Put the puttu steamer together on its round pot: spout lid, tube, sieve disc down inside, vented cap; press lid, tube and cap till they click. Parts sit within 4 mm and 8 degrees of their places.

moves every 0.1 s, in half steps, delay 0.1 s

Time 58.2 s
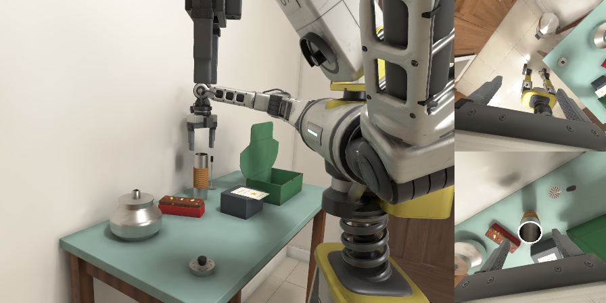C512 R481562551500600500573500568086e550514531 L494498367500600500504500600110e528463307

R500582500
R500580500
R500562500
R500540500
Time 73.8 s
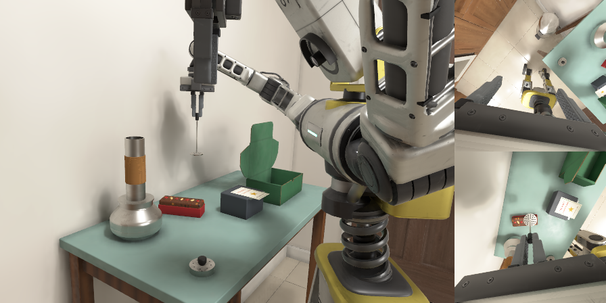C512 R476522520500600500600500492010e540499526 L494498367500600500504500600110e528463307

R455446422498516501500e456440462
R452446426498516501500e458424451
R448446429500516500500e455430441
R445448430500516500500e445446436
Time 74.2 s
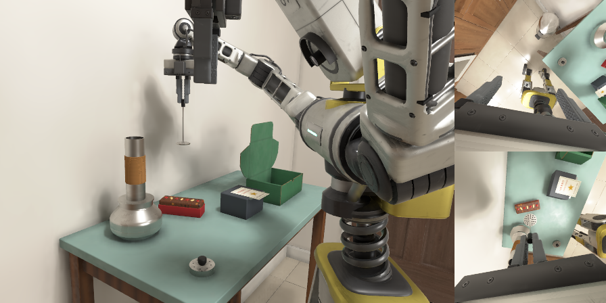C512 R465510503501600499598499479010e530484516 L494498367500600500504500600110e528463307

R441450431501514502500e441456431
R439454432501514502500
R435458431500516500500
R433462432500516500500
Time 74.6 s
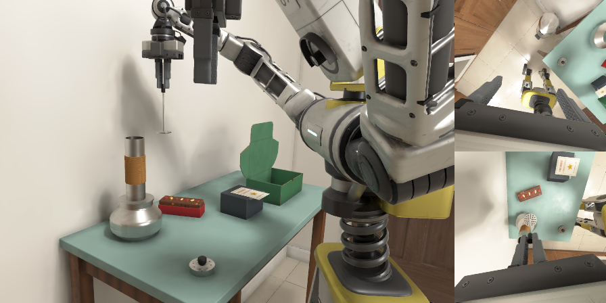C512 R451500488501600499595499468010e515476498 L494498367500600500504500600110e528463307

R443474445501512502500e448484402
R460486463500508500500e465490415
R470492472500508500500e468496418
R473500477501506502500e474504437
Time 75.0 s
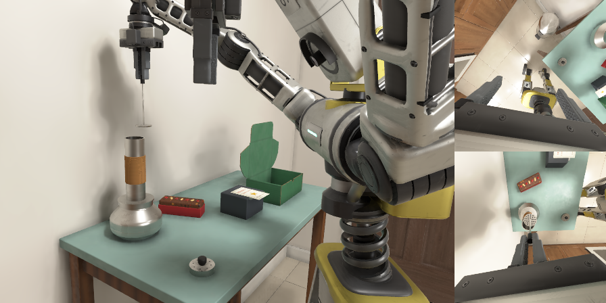C512 R441496478501600499592499460010e505474477 L494498367500600500504500600110e528463307

R479508482501504502500
R488514489500504500500
R495512497
hold
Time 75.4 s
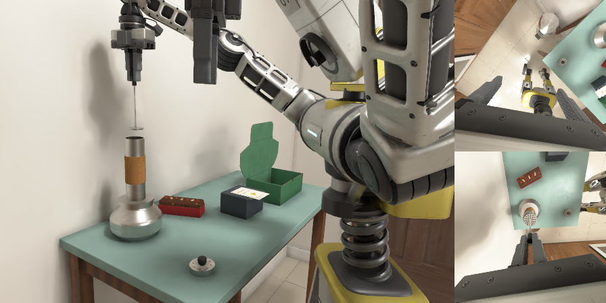C512 R438498475500600500591500458010e503476473 L494498367500600500504500600110e528463307

R500500500
hold
hold
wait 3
R499506498
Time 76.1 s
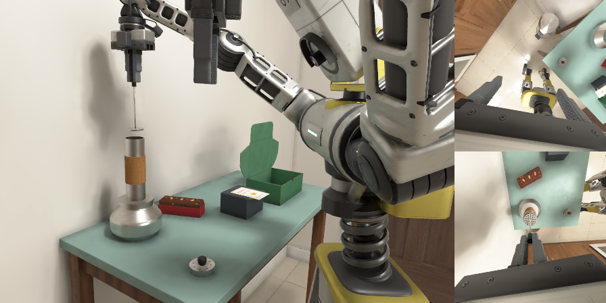C512 R438498475500600500591500458010e503476473 L494498367500600500504500600110e528463307

R499516498
R498528501
R498536501
R499528498
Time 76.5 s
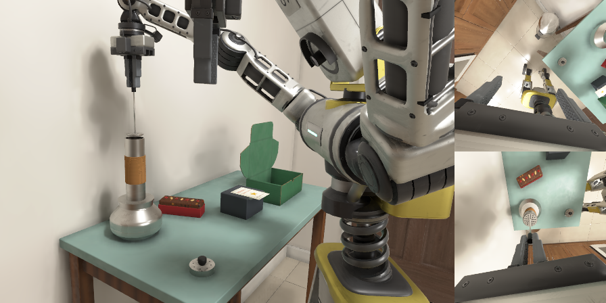C512 R438504475500600500591500458010e505475479 L494498367500600500504500600110e528463307

R499514498
R500508500
R500506500
R500504500
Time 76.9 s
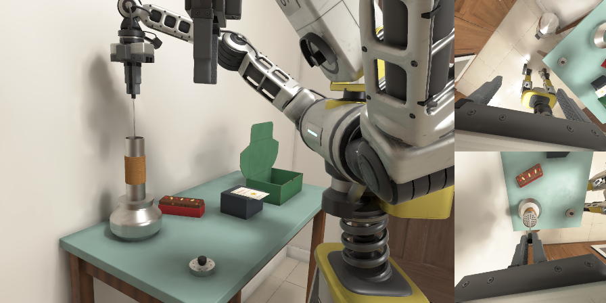C512 R438507475500600500591500458010e506475481 L494498367500600500504500600110e528463307

hold
hold
hold
R500526500
R500556500
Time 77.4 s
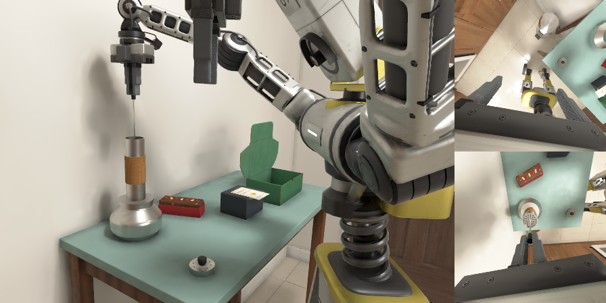C512 R438507475500600500591500458010e506475483 L494498367500600500504500600110e528463307

R501580502e507524551
R501592502e503534554
R500598500e500536544
R499594498e496542537
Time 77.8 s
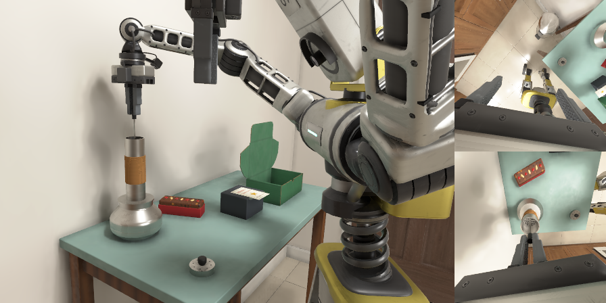C512 R438523475500600500591500458010e507479491 L494498367500600500504500600110e528463307

R500576500
R500552500
R500530500
R500518500
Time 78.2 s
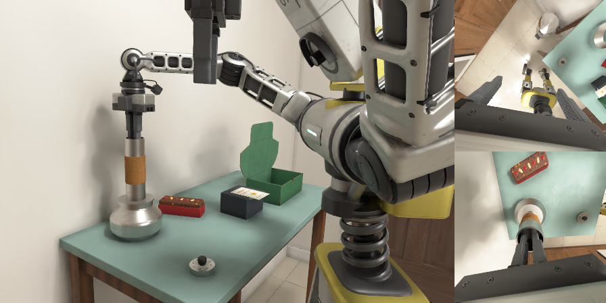C512 R438541475500600500591500458010e507487497 L494498367500600500504500600110e528463307

R500508500
R500502500500500500510
R500502500500500500508
hold
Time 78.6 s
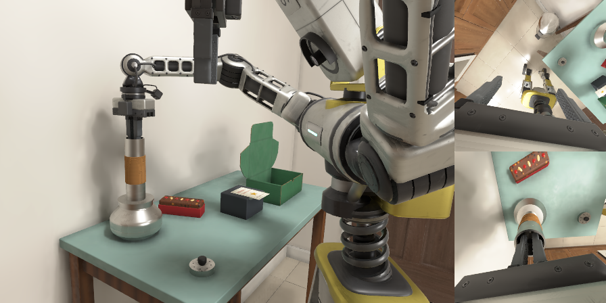C512 R438542475500600500591500458020e506487497 L494498367500600500504500600110e528463307

hold
hold
hold
R500476500
R500452500
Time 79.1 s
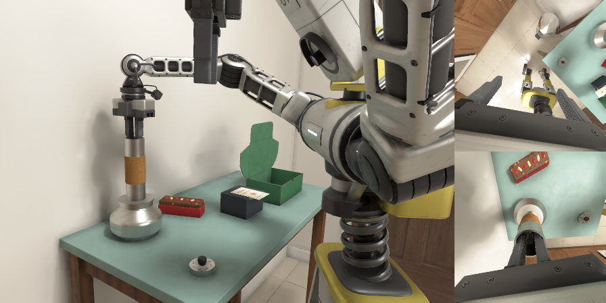C512 R438542475500600500591499458018e506487497 L494498367500600500504500600110e528463307

R501434497
R506428494
R526450476
R549484456
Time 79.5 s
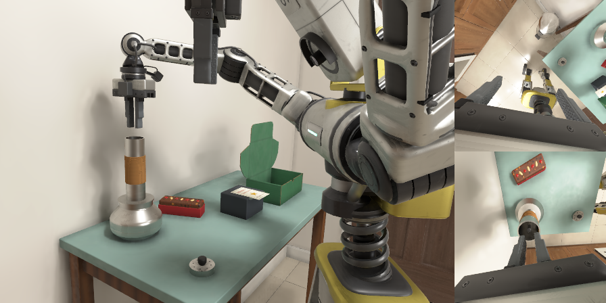C512 R440527473500600500591500458018e508482495 L494498367500600500504500600110e528463307

R560520446
R562546445500500500530e527492525
R562560445
R560564446
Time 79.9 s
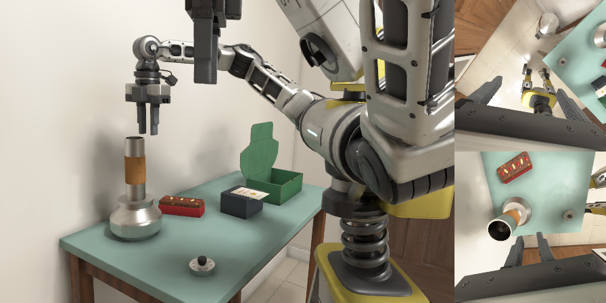C512 R454536460500600500591500458048e514480500 L494498367500600500504500600110e528463307

R558566447
R557568449
R557568449
R555568450e488502489
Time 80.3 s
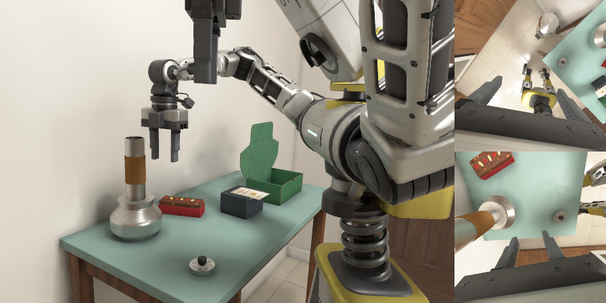C512 R466551449500600500591500458048e514482502 L494498367500600500504500600110e528463307

R555570450e483500482
R553572450
R552572453
R550574456
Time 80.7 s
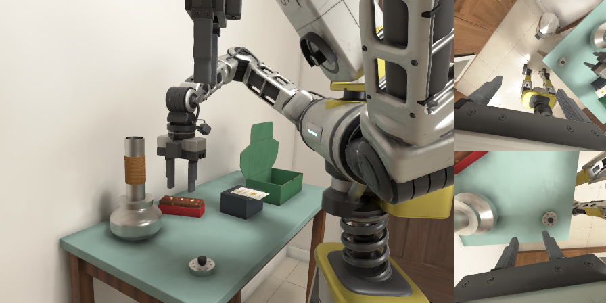C512 R478566438500600500591500458048e509483497 L494498367500600500504500600110e528463307

R549578456
R545578457
R537572466e463536464
R526562476e468542473
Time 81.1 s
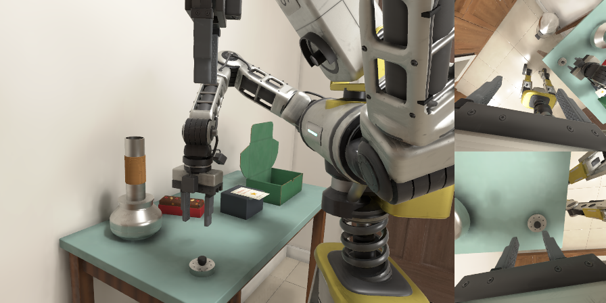C512 R487582430500600500591500458048e502486489 L494498367500600500504500600110e528463307

R516548484e477534480
R508536493
R503522497
R502510499
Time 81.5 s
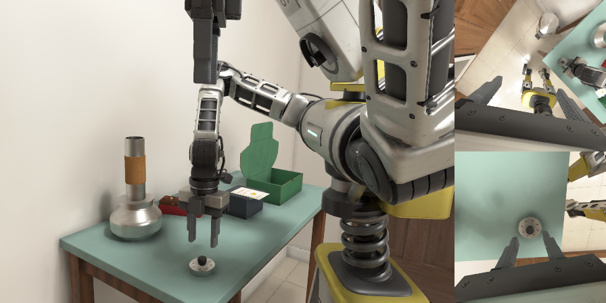C512 R490592427500600500591500458048e496494484 L494498367500600500504500600110e528463307

R500504500
R500502500
hold
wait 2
R498524501e491532505
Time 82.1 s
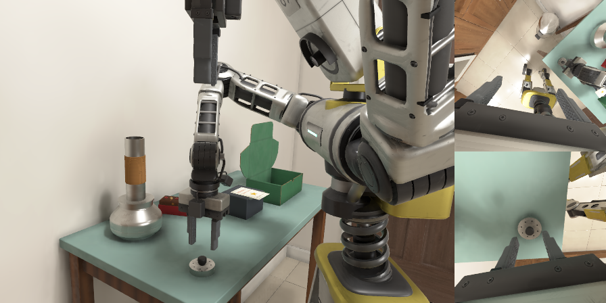C512 R490593427500600500591500458048e496494484 L494498367500600500504500600110e528463307

R497546499e485554505
R498548501e487556504
R498538501e492548507
R498526501e496532506
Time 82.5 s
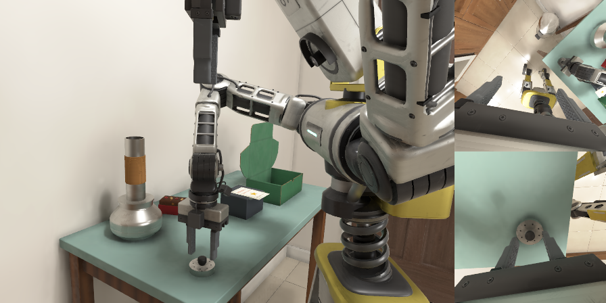C512 R490600427500600500591500458048e494503485 L494498367500600500504500600110e528463307

R500516500
hold
R500502500
hold
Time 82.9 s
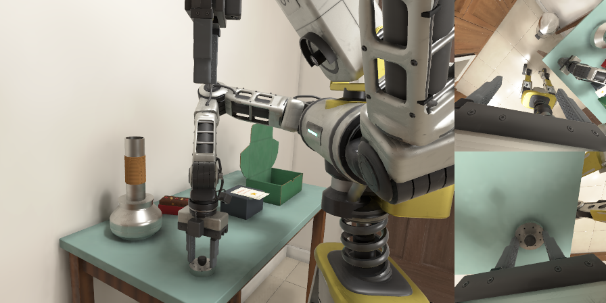C512 R490604427500600500591500458048e493508486 L494498367500600500504500600110e528463307

R500500500500500500460
R500500500500500500460
R500500500500500500463
hold
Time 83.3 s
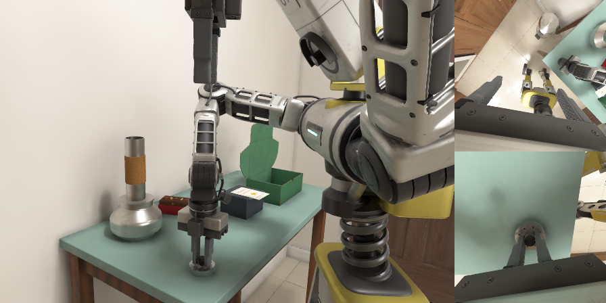C512 R490604427500600500591500458020e493508486 L494498367500600500504500600110e528463307

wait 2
R500478500
R499454503
R492434507
R484424514
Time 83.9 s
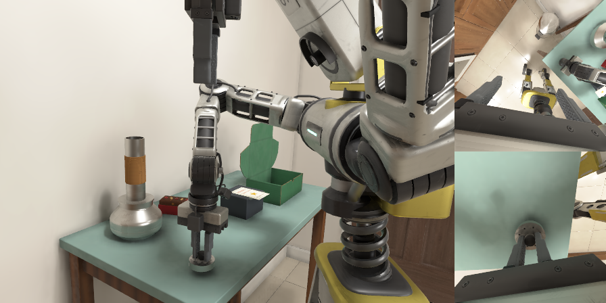C512 R490599427500600500591500458020e494505487 L494498367500600500504500600110e528463307

R474418524
R465414533
R458414539
R457416542e539464533
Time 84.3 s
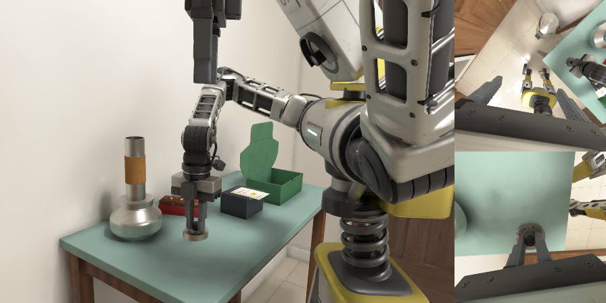C512 R483579433500600499591500458020e503494498 L494498367500600500504500600110e528463307

R455420543e534470526
R453422543
R451422544
R450422546503500501500
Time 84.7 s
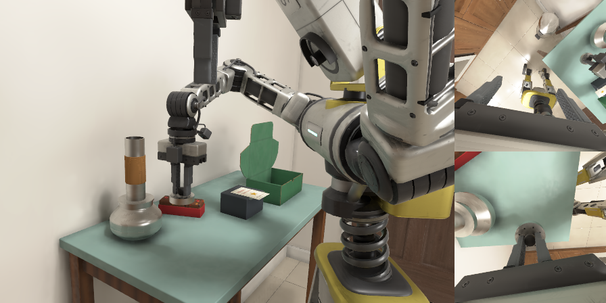C512 R473561443500600499591500458020e510489503 L494498367500600500504500600110e528463307

R450424546
R450424546
R448424547
R446426548
